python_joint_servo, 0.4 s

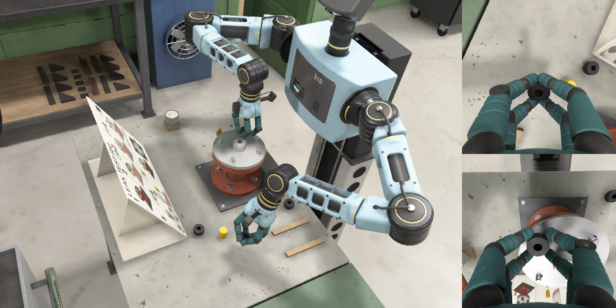R joints 89 34 -86 136 -88 93 -168, 282 -61 172, 0 0 -100, 0 100 0, 15, tips 19 -15 131, 19 16 131, -19 16 131, -19 -16 131. L joints 70 71 -90 132 -128 71 3, 429 236 77, 38 0 -93, 40 -90 16, 0, tips 20 6 130, 19 -8 131, -19 -6 131, -19 6 132. Torso joints 749. Base. Camera 817 791 1073, -35 -61 -71, -90 44 6
right.servo_j([1.561, 0.590, -1.502, 2.368, -1.533, 1.622, -2.933])
right.gripper.move(0.015)
right.move_thumb(0.019, -0.015, 0.131)
right.move_index(0.019, 0.016, 0.131)
right.move_middle(-0.019, 0.016, 0.131)
right.move_ring(-0.019, -0.016, 0.131)
left.servo_j([1.230, 1.243, -1.566, 2.301, -2.230, 1.241, 0.051])
left.gripper.move(0.000)
left.move_thumb(0.020, 0.006, 0.130)
left.move_index(0.019, -0.008, 0.131)
left.move_middle(-0.019, -0.006, 0.131)
left.move_ring(-0.019, 0.006, 0.132)
torso.move(0.749)
base.move(0.000, 0.000, 0.000)

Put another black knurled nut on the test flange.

right.servo_j([1.562, 0.590, -1.504, 2.368, -1.532, 1.621, -2.390])
right.gripper.move(0.007)
right.move_thumb(0.019, -0.012, 0.130)
right.move_index(0.019, 0.009, 0.130)
right.move_middle(-0.019, 0.010, 0.130)
right.move_ring(-0.019, -0.010, 0.130)
left.servo_j([1.230, 1.244, -1.566, 2.303, -2.230, 1.242, 0.051])
left.move_thumb(0.019, -0.005, 0.125)
left.move_index(0.019, 0.012, 0.121)
left.move_middle(-0.019, 0.012, 0.121)
left.move_ring(-0.019, -0.014, 0.121)
